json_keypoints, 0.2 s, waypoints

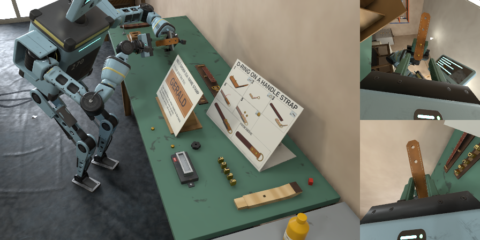R 496 177 238, 50 86 -11, 33 -31 -89, 29. L 460 250 203, 21 -90 37, -34 29 89, 48. Base. Camera 1265 -1156 967, -35 70 -63, 89 45 0
{"right": {"points": [436.3, 73.4, 251.4, 488.2, 184.1, 259.6, 504.2, 168.9, 215.8]}, "left": {"points": [434.7, 358.1, 158.1, 448.2, 259.7, 233.6, 471.2, 239.7, 172.7]}, "base": [0.0, 0.0, 0.000]}

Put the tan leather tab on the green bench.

{"right": {"points": [436.7, 72.2, 252.0, 493.2, 178.4, 247.0, 499.8, 172.2, 229.2]}, "left": {"points": [442.1, 333.5, 167.8, 455.7, 235.0, 243.1, 478.6, 215.0, 182.2]}, "base": [0.1, 0.1, -0.001]}
